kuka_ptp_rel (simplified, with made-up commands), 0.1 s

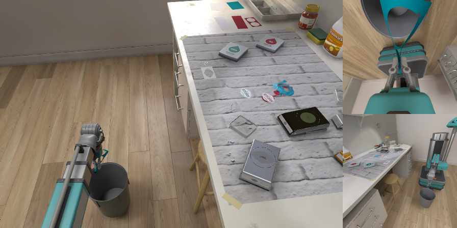R joints 8 56 56 1 -108 3, 576 -71 452, -31 6 -95, -18 -98 0, 2. Torso joints 137. Camera -92 -349 1447, 69 -8 -72, -13 -99 -2

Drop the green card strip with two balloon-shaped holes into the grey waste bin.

PTP_REL {A1 0.00, A2 0.4, A3 0.4, A4 -0.01, A5 -0.22, A6 0.01}
GRIP(0.0)
SET_torso({t1 -10.1})
